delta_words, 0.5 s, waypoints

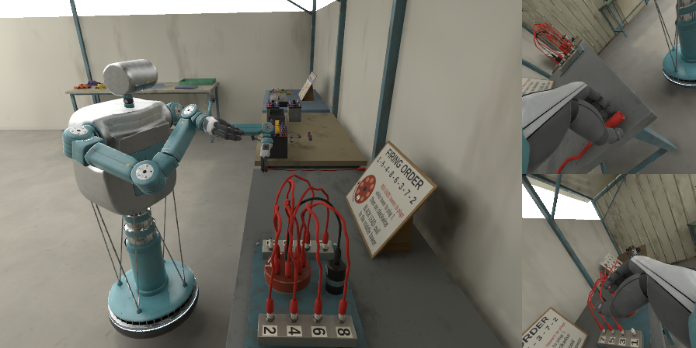R -78 305 1012, 95 28 -15, -12 -12 -99, 29, tips 15 25 124, 21 69 125, 4 68 125. L 7 692 1619, 0 100 0, 5 0 100, 33, tips 15 -23 124, 21 -70 126, 4 -71 125. Base. Camera 699, -1 41 91, 100 2 0

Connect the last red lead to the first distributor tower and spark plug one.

R right 0 open 1t500501500i500501501m500500500 L down 1 tipaway 0 close 15t500493500i500509499m500508500 B500500500
